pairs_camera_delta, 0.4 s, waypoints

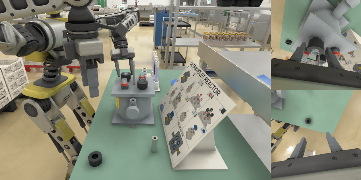R -113 -9 438, -1 89 46, 47 41 -78, 58. L -48 -82 863, 16 99 -2, 94 -15 31, 57. Base. Camera 523, 1 -89 -45

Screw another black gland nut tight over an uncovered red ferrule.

R: position x=+0 y=+0 z=+0 | L: position x=-2 y=+2 z=-3 rotation rx=+0.4 ry=-38.4 rz=-19.8
